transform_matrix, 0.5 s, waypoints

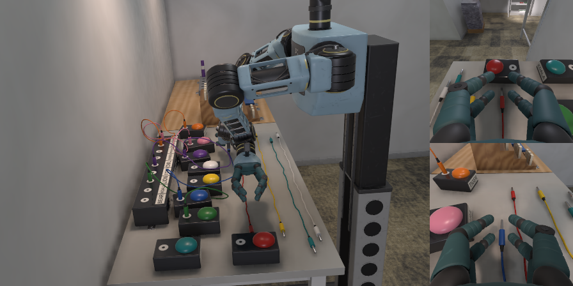R 345 -406 55, 1 -85 -53, -100 -1 0, 23, tips 19 -19 131, 19 19 131, -19 19 131, -19 -19 131. L 295 203 128, 0 85 -53, 100 0 0, 21, tips 19 19 131, 19 -19 131, -19 -19 131, -19 19 131. Base. Camera 355 1197 705, 3 -92 -38, -100 0 -8
right matrix: 0.003 -1.000 0.006 0.345 -0.529 -0.006 -0.849 -0.406 0.849 -0.001 -0.529 0.055; gripper: 0.023; thumb: 0.019 -0.019 0.131; index: 0.019 0.019 0.131; middle: -0.019 0.019 0.131; ring: -0.019 -0.019 0.131
left matrix: 0.001 1.000 0.000 0.295 0.528 0.000 0.849 0.203 0.849 -0.001 -0.528 0.128; gripper: 0.021; thumb: 0.019 0.019 0.131; index: 0.019 -0.019 0.131; middle: -0.019 -0.019 0.131; ring: -0.019 0.019 0.131
base: 0.000 0.000 0.000

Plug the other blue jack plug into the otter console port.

right matrix: -0.001 -1.000 -0.002 0.345 -0.530 0.002 -0.848 -0.406 0.848 0.000 -0.530 0.029; index: 0.019 0.020 0.131
left thumb: 0.019 0.020 0.131; middle: -0.019 -0.020 0.131; ring: -0.019 0.020 0.130
